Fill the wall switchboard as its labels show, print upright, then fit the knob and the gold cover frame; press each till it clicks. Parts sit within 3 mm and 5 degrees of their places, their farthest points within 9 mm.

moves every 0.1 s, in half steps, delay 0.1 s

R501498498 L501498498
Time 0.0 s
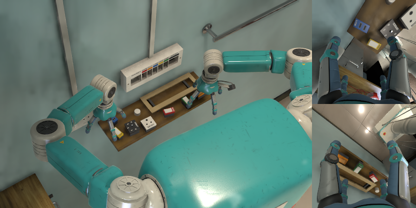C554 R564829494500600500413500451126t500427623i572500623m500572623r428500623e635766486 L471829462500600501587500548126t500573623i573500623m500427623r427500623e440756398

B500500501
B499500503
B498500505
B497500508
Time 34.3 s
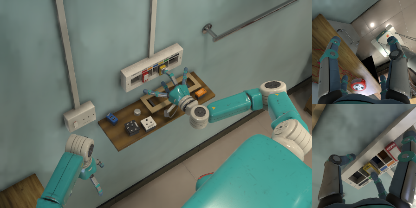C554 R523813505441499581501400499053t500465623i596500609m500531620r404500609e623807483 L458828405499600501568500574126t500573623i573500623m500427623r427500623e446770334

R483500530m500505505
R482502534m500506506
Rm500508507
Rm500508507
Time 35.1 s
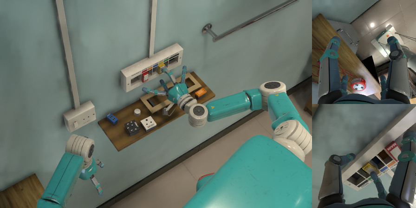C554 R522813506441497581502400498053t500465624i596500609m500531621r404500609e623807483 L459828404499600501568500574126t500573623i573500623m500427623r427500623e446770334

R506496495498500501500m500513506
R509492490484500504500m500513504
R517490486467502505500m500512502e508486507
R527494485448504506500m500508500
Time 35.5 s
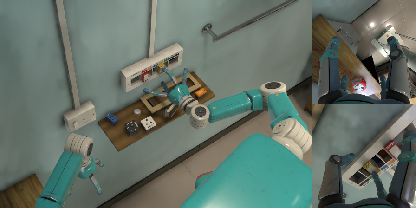C554 R525813504441504581505400509064t500465624i596500609m500542627r404500609e625807483 L458828405500600501568500574126t500573623i573500623m500427623r427500623e446770334

R536500485435508508500m500496497
R550508492431512509500m500492496
R561514499431516509500m500492497e548478501
R568522511431522507500e551470502
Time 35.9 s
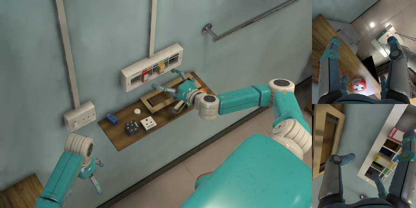C554 R535816503446540574514418555059t500465624i596500609m500537624r404500609e632803484 L458828405500600501568500574126t500573623i573500623m500427623r427500623e446770334

R571528521432526505500m500498499
R569532527435530502500
R566534530437532500500
R564538531438536499500
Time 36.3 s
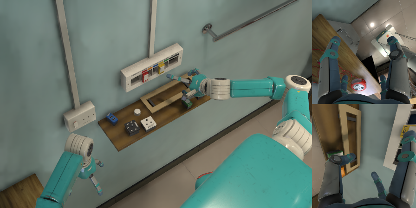C554 R550824508459572556532454583057t500465624i596500609m500535623r404500609e643798483 L458828405500600501568500574126t500573623i573500623m500427623r427500623e446770334

R559542532441540495500
R549546531445544490500
R540546526446546486500
R527542520448548485500
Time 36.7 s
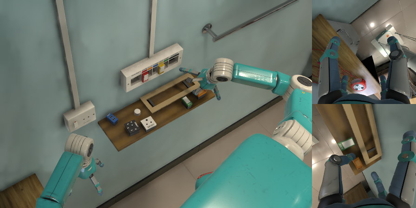C554 R562834514479593530558487581057t500465624i596500609m500535623r404500609e643798483 L458828405500600501568500574126t500573623i573500623m500427623r427500623e446770334

R516536515453546482500
R508526507463538483500
R501518502477528487500
R502508501488514492500
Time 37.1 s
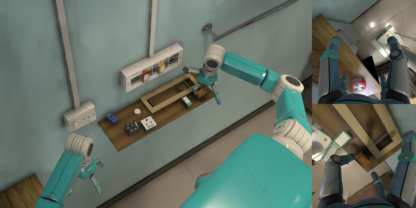C554 R564841516495600506578500562057t500465624i596500609m500535623r404500609e632801485 L458828405500600501568500574126t500573623i573500623m500427623r427500623e446770334

R502500499497504497500
hold
hold
hold
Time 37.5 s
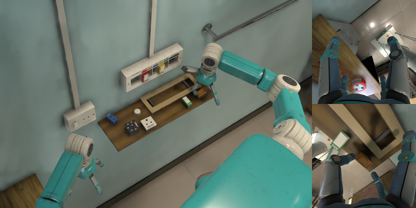C554 R564842516497600504580500561057t500465624i596500609m500535623r404500609e632801485 L458828405500600501568500574126t500573623i573500623m500427623r427500623e446770334

hold
R502498501
hold
hold
R500498500
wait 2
R499506502
R497516503501498498500
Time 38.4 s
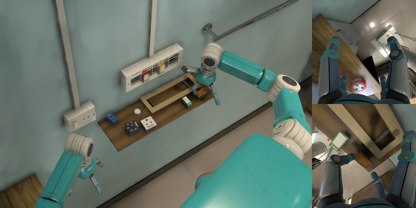C554 R564842516497600504580500561057t500465624i596500609m500535623r404500609e631801485 L458828405500600501568500574126t500573623i573500623m500427623r427500623e446770334

R498520501
R500518500
R502516499
R502510499
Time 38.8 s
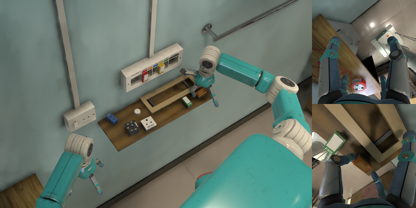C554 R564847517498600504579499561057t500465624i596500609m500535623r404500609e630803484 L458828405500600501568500574126t500573623i573500623m500427623r427500623e446770334

R500504500
hold
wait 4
R501496498
hold
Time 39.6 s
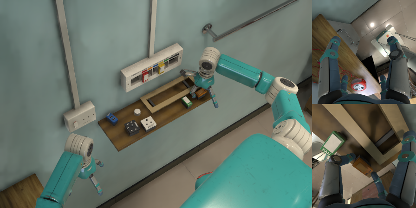C554 R563848517498600505579499561057t500465624i596500609m500535623r404500609e630803484 L458828405500600501568500574126t500573623i573500623m500427623r427500623e446770334

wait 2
Rt500509500m500492500
Rt500513500m500488500
Rm500488500
Rt500507497i499500501m500490497
Rt500515492i498500502m500477489r502500502
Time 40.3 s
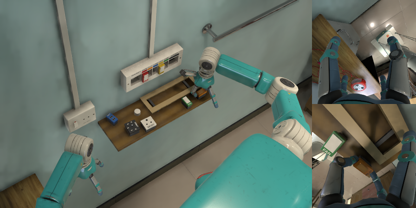C554 R563848517497600505579499561042t500474624i596500609m500528624r404500609e630803484 L458828405500600501568500574126t500573623i573500623m500427623r427500623e446770334

R502498499t500524486i496500504m500465479r505500504
Rt500526486i495500504m500465478r505500505
Rt500527486i495500504m500464478r505500504
Ri495500504r505500504
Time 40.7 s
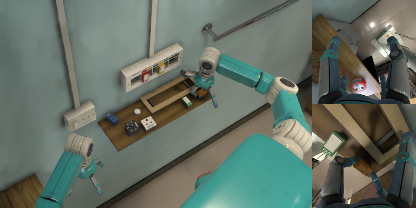C554 R564848517498600504579499561039t500475623i592500612m500527623r408500612e630803484 L458828405500600501568500574126t500573623i573500623m500427623r427500623e446770334

Ri494500504r506500504
Rt500526486r504500503
R501494498503490503500i494500504
R501488496507472504500i494500503r503500502
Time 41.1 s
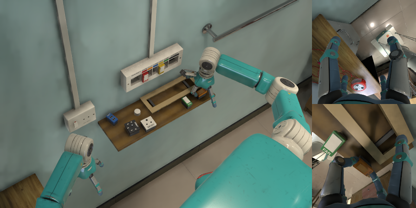C554 R564848517497600505578499562039t500475623i585500617m500527623r414500617e631803484 L458828405500600501568500574126t500573623i573500623m500427623r427500623e446770334

R499482496515450504500i494500503r501500501
R498476493524430505500e534474504
R495470488530418503500i495500503
R488466484534416499500
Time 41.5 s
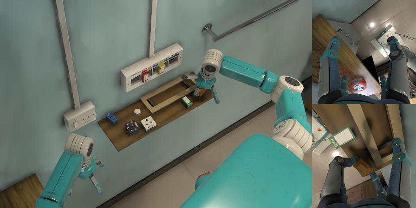C554 R563844516490598516546490588039t500475623i579500620m500527623r415500618e638798484 L458828405500600501568500574126t500573623i573500623m500427623r427500623e446770334

R481460480535416496500
R478460475538418492500
R474460474541420489500
R472460473542422485500
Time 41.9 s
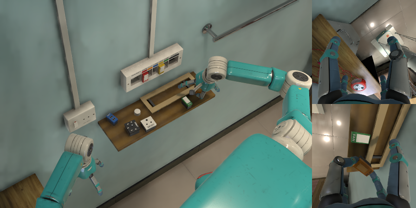C554 R558836512478592533485463592039t500475623i576500622m500527623r416500618e642792485 L458828405500600501568500574126t500573623i573500623m500427623r427500623e446770334

R470462473545424482500
R470464473548426477500
R469466472549428475500
R469466472552430471500
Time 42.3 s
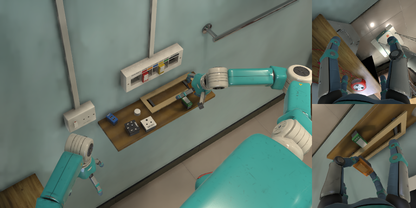C554 R551828507468581549434444551039t500475623i576500622m500527623r416500618e640787487 L458828405500600501568500574126t500573623i573500623m500427623r427500623e446770334

R467466472553434468500
R466468473556438466500
R464470473556440464500
R464470473559444461500
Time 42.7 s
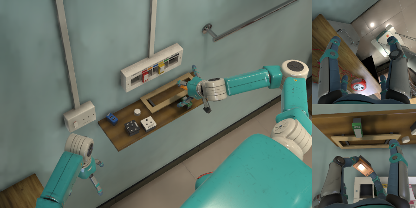C554 R543821501459567562411456489039t500475623i576500622m500527623r416500618e633785490 L458828405500600501568500574126t500573623i573500623m500427623r427500623e446770334

R464470475560448457500
R462470474563452456500e447486512
R461472476563454454500e443484508
R461472478564458452500e442486506
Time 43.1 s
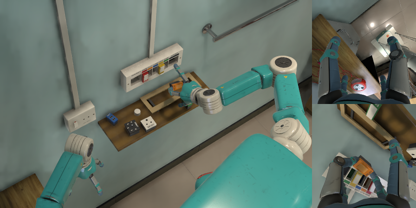C554 R535815496452550572417502444039t500475623i576500622m500527623r416500618e622782492 L458828405500600501568500574126t500573623i573500623m500427623r427500623e446770334

R460472480566464451500e436484504
R459474484569468449500e436478504
R458476488568472445500
R458480494568476445500
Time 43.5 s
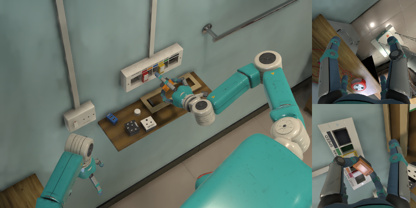C554 R526809493448532579441553439039t500475623i576500622m500527623r416500618e611779493 L458828405500600501568500574126t500573623i573500623m500427623r427500623e446770334

R465484500570480445500
R473490507571484444500
R481492509563490450500
R489496509549494462500e469480493
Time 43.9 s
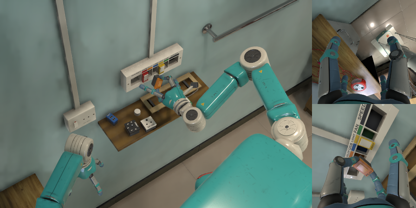C554 R518806493445510583486597480039t500475623i576500622m500527623r416500618e597773492 L458828405500600501568500574126t500573623i573500623m500427623r427500623e446770334

R496498505530498475500
R499496502
R500498500502500499500
hold
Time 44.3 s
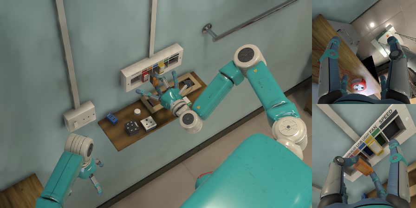C554 R516805494445502583502600498039t500475623i576500622m500527623r416500618e595771491 L458828405500600501568500574126t500573623i573500623m500427623r427500623e446769334

hold
R502496501
R499496504
R498496508501502502500
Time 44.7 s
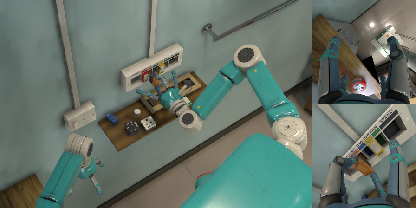C554 R516806495445502583501600498039t500475623i576500622m500527623r416500618e595771491 L458828405500600501568500574126t500573623i573500623m500427623r427500623e446769334

R495496509
R496496507
R496496507
R495496509
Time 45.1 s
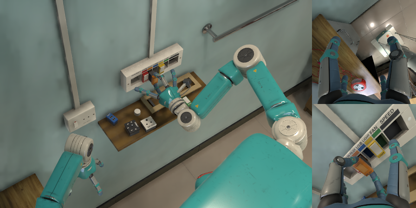C554 R515805497446501584500600499039t500475623i576500622m500527623r416500618e595771491 L458828405500600501568500574126t500573623i573500623m500427623r427500623e446769334

R493496508i501500499m500463477
R496496507
R496498507
R496498507i499500500
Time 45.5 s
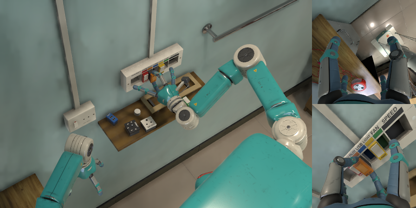C554 R514805499446501584500600499039t500475623i576500622m500527623r416500618e595771491 L458828405500600501568500574126t500573623i573500623m500427623r427500623e446769334

R494496507
R493496510500498500500
R492498512
R492498514
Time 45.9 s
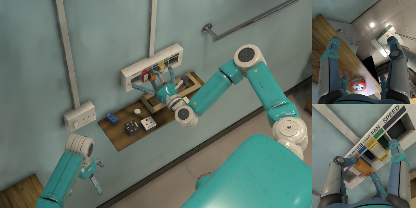C554 R513805500445501584500600499038t500475622i575500622m500527622r416500618e595770491 L458828405499600501568500574126t500573623i573500623m500427623r427500623e446769334

hold
hold
hold
R499496502t500520491m500471485
R502496499t500507498m500489497
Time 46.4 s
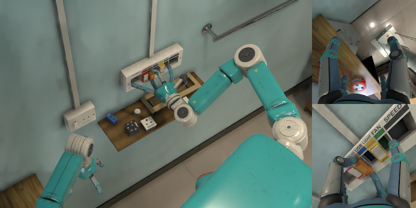C554 R512805501445501583500600499039t500475622i575500622m500527623r416500618e595770491 L458828405500600501568500574126t500573623i573500623m500427623r427500623e446769334

Rt500499500m500501500
R502498499t500498500m500502500
R507498490502498501500t500497500m500502500
R514498481t500496500m500503500
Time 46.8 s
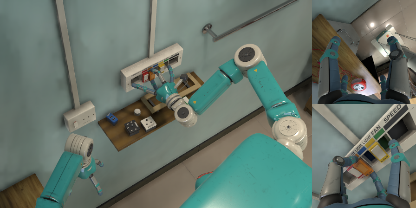C554 R513805500444501583500600499045t500472623i575500622m500530623r416500618e595770491 L458828405500600501568500574126t500573623i573500623m500427623r427500623e446769334

R515494477501496502500t500494500i510500495m500505500r494500496
R512488479503496503500i512500494r492500494
R509474484i514500492r494500496
R505460491t500498500i512500492r492500494
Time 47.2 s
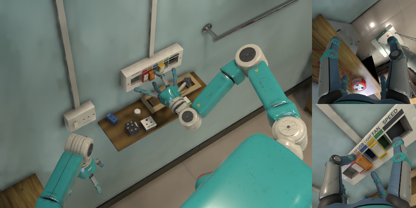C554 R515803496443499582499600501055t500466623i586500617m500534623r411500615e596770491 L458828405500600501568500574126t500573623i573500623m500427623r427500623e446769334

R502462499i510500493
R499476504r495500495
R496488507i503500497
R493494510i502500498r497500497
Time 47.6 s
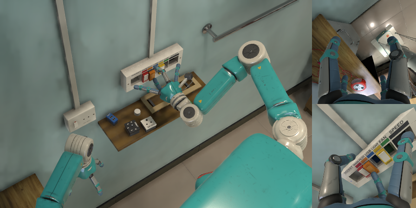C554 R515798497443499582499600501056t500465623i594500611m500535623r407500612e597767492 L458828405500600501568500574126t500573623i573500623m500427623r427500623e446769334

R492496514i503500497
R491496518
R486496525e496494499
R485496531e496492499
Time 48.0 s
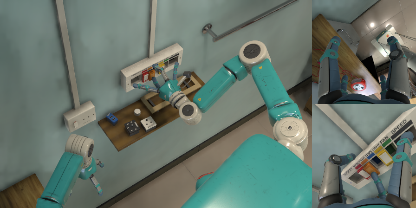C554 R513798498442500581500600500055t500465623i594500611m500533620r408500612e597766492 L458828405499600501568500574126t500573623i573500623m500427623r427500623e446769334

R484494533m500502503
R484492535m500504505
hold
Rm500505506
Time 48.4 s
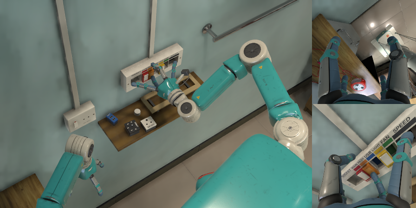C554 R512798500442502581501600499054t500465623i594500611m500532619r408500612e597765492 L458828405499600501568500574126t500573623i573500623m500427623r427500623e446769334

R488492526m500505506
Rm500506507
R489492524m500507507
R497494510503500503500m500508507
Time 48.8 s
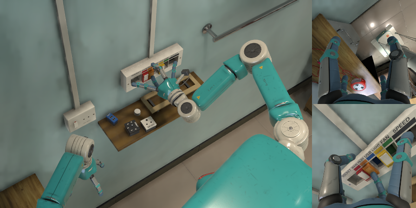C554 R513798499442502581501600498054t500465623i594500611m500532622r408500612e597765492 L459828405499600501568500574126t500573623i573500623m500427623r427500623e446769334

R506496493498500499500
R510500488491500495500m500508504
R512500481481498488500m500505500
R517502470466496480500m500497497
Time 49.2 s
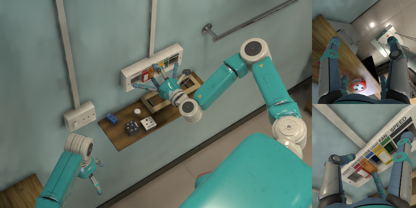C554 R514799497442512580506599490061t500465623i594500611m500540627r408500612e600763492 L458829405500600501568500574126t500573623i573500623m500427623r427500623e446769334

R518510461455496474500m500495496
R510528457452498471500
R501544452451498469500
R495560453451498469500
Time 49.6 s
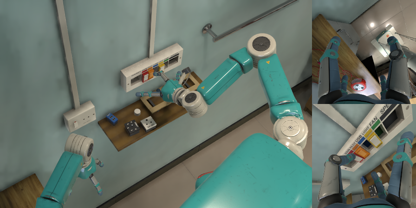C554 R516804489445546570524589461056t500465623i594500611m500535624r408500612e602759492 L458828405500600501568500574126t500573623i573500623m500427623r427500623e446769334

R490570457451498469500e473504494
R485576464451498469500
R483578472451500469500
R483576478449500468500
